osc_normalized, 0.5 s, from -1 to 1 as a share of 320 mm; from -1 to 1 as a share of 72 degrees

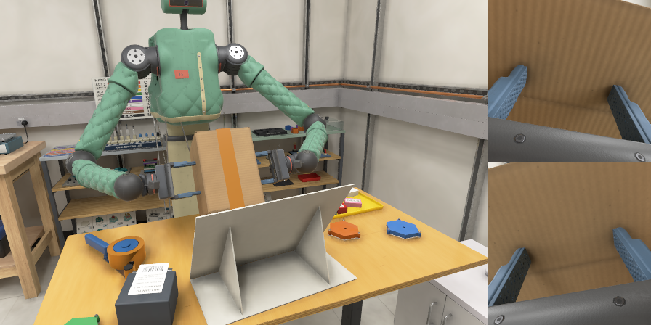R 744 -105 213, 0 100 0, 51 0 -86, 91. L 742 106 215, 0 -100 0, -51 0 86, 88. Base. Camera 1733 -239 570, -91 29 -30, 31 95 -3

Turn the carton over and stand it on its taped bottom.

[0.001, 0.002, -0.013, 0.004, 0.557, -0.002, -0.64, 0.001, 0.000, -0.015, -0.001, 0.560, 0.003, -0.61, 0.000, 0.000, 0.000]
